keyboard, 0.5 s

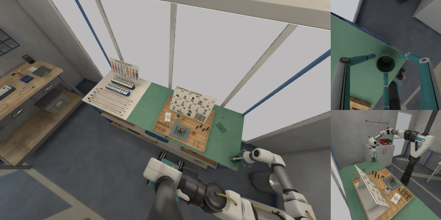R 633 1076 87, 0 100 0, -45 0 -89, 73, tips 0 -43 200, 37 22 199, -37 21 200. Base. Camera 1136, -1 88 48, 100 1 0

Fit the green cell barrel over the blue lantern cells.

> x17 thumb 0 10 0 index -8 -4 0 middle 8 -5 0
